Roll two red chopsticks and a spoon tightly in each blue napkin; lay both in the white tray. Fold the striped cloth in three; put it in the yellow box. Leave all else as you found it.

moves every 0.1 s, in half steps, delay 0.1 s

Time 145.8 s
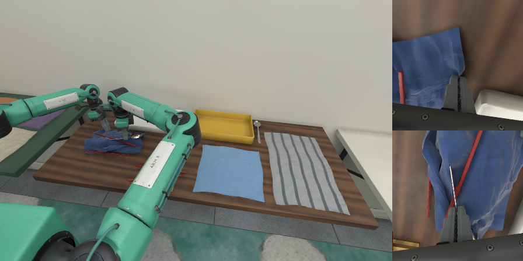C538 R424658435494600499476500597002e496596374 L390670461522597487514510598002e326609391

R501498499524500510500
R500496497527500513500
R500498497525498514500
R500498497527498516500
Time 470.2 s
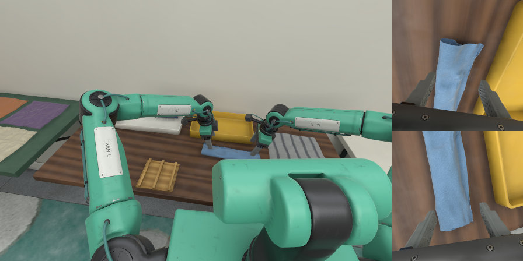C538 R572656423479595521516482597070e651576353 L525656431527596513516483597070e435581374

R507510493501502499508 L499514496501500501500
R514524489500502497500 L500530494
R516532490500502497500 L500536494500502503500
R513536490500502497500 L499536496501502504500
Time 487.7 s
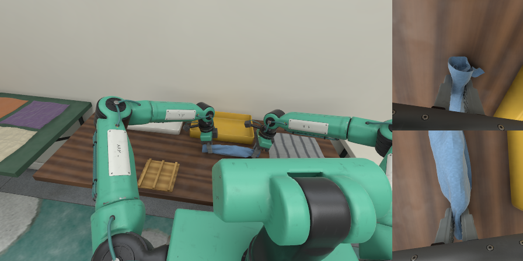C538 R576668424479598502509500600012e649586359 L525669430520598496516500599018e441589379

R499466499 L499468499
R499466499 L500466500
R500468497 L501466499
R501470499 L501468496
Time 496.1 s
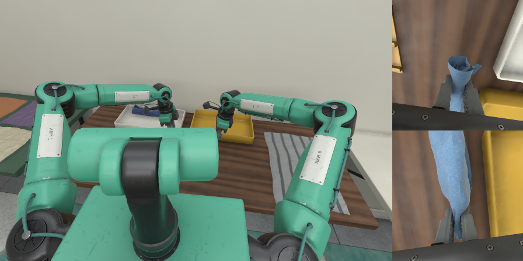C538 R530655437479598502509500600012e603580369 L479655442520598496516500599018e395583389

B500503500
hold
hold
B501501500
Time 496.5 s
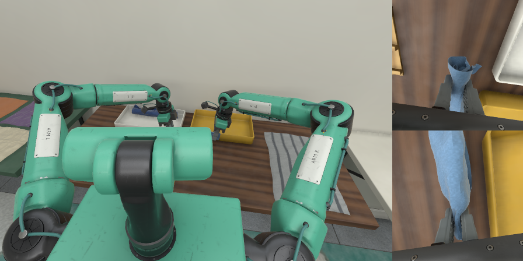C538 R528655437479598502509500600012e602580369 L478655442520598496516500599018e393583389

B501503500
B501504500
B501505500
B501506500
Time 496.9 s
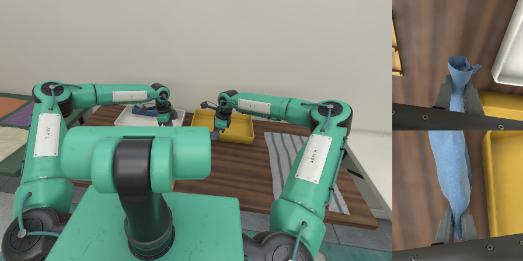C538 R527655437479598502509500600012e601580369 L477655443520598496516500599018e392583390

B501507500
B502508500
B502509500
B502510500
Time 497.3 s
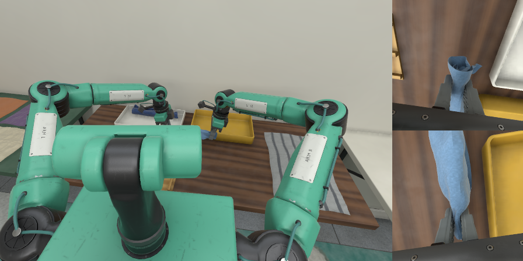C538 R524655438479598502509500600012e598580370 L474655443520598497516500599018e389583390

B502510500
B502510500
B501510500
B501510500
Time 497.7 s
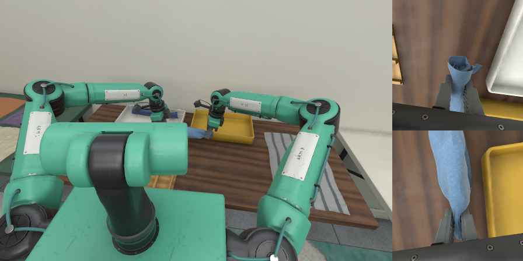C538 R520655439479598502509500600012e594580371 L469655445520598496516500599018e385583392

B502509500
B502508500
B502508500
B501507500
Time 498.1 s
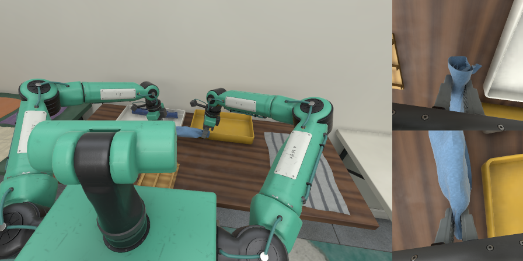C538 R516655440479598502509500600012e590580372 L465655446521598497516500599018e381583393

B501506500
B501505501
B501504500
hold
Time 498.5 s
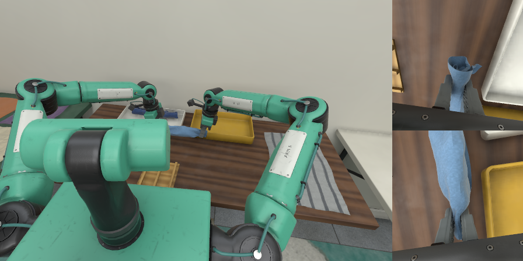C538 R513655441479598502509500600012e587579373 L462655446520598497516500599018e378583393

hold
B500501501
B500502500
B501503500
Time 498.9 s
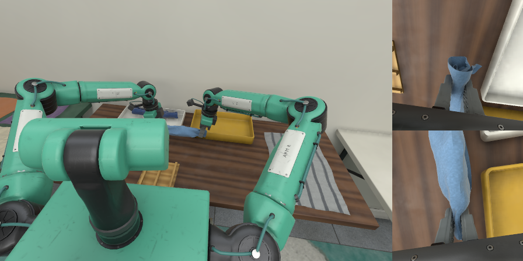C538 R513655441479598502509500600012e586580373 L462655447520598497516500599018e377583393

B501505500
B501506500
B501507500
B501508500
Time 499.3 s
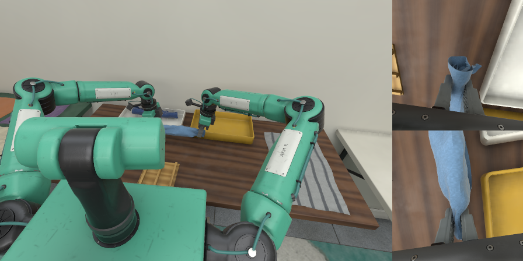C538 R511655442479598502509500600012e584580374 L460655447520598496516500599018e376583394

B502509500
B502509500
B502509500
B502510500
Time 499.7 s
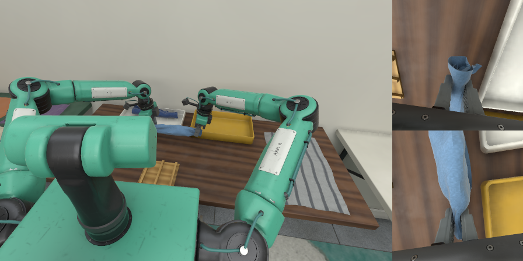C538 R507655443479598502509500600012e580580375 L456655448520598497516500599018e372583395

B502510500
B502510500
B502510501
B501509501
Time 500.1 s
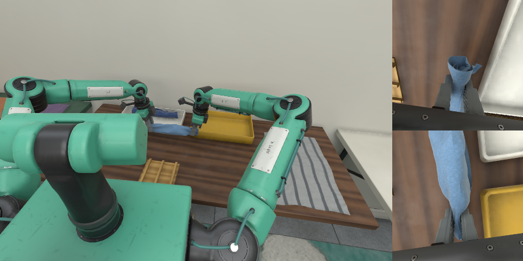C538 R502655444479598502509500600012e576580376 L452655449520598497516500599018e367583396

B501508500
B502507500
B502506500
B501505500
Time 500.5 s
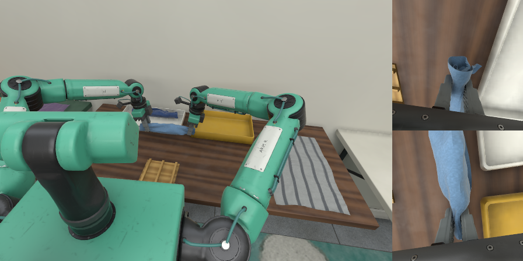C538 R499655445479598502509500600012e572580377 L448655450521598497516500599018e364583397

B500505500
hold
hold
B500501500
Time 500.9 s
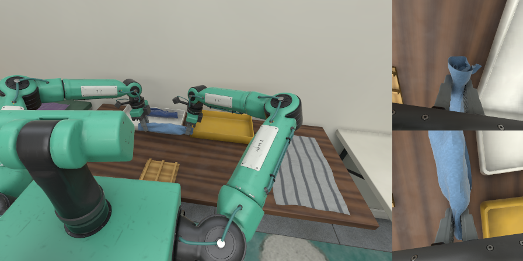C538 R497655445479598502509500600012e570580378 L446655451521598497516500599018e362583397

hold
B501503500
B501504500
B501506500
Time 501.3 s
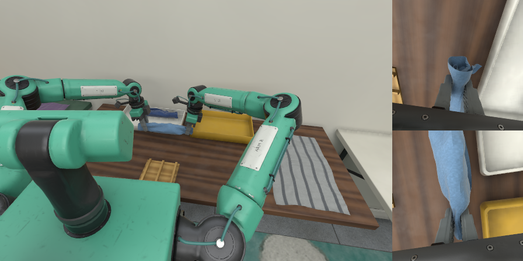C538 R496655445479598502509500600012e570580378 L446655451520598497516500599018e361583397

B501507500
B502508500
B502508500
B502509500
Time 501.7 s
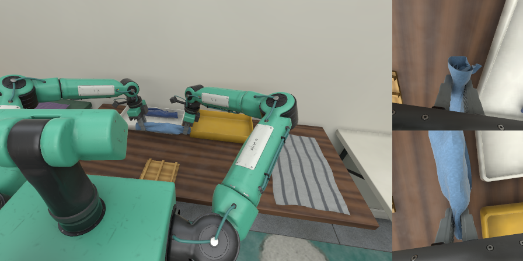C538 R493655446479598502509500600012e567580379 L442655452520598497516500599018e358583398

B502509500
B502510500
B502510500
B502510500
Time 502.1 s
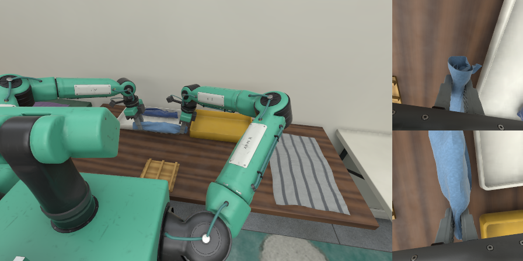C538 R489655447479598502509500600012e563580380 L438655453520598497516500599018e354583399

B501509501
B501509500
B502509500
B502508500
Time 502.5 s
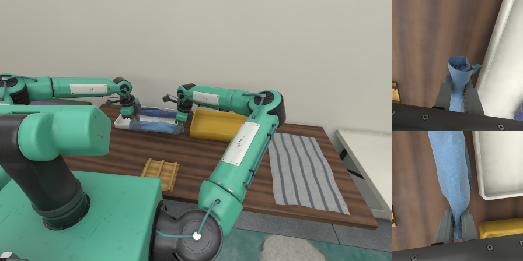C538 R485655448479598502509500600012e559580381 L434655454521598497515500599018e350583400

B501507500
B501506500
B501504500
B501503500
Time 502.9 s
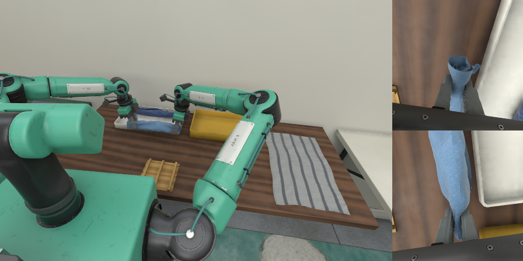C538 R482655449479598502509500600012e555580382 L431655455520598497515500599018e347583401

hold
hold
B500501500
B500503500
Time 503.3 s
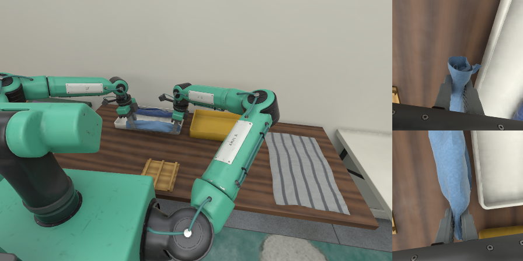C538 R481655450479598502509500600012e555580382 L430655455521598497515500599018e346583402

B501505500
B501507500
B501508500
B502509500
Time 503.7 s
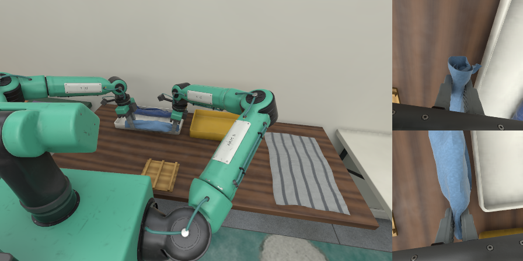C538 R479655450479598502509500600012e553580382 L428655455520598497515500599018e344583402

B502510500
B502510500
B502509501
B502508501
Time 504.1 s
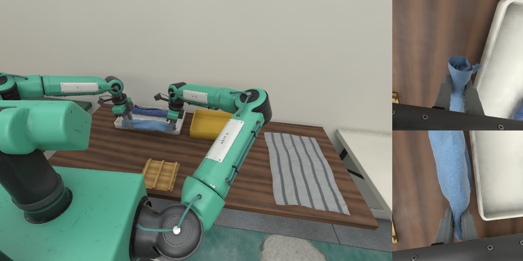C538 R475655451479598502509500600012e548580383 L424655457520598497515500599018e340583403

B501507500
B501506500
B501505500
hold
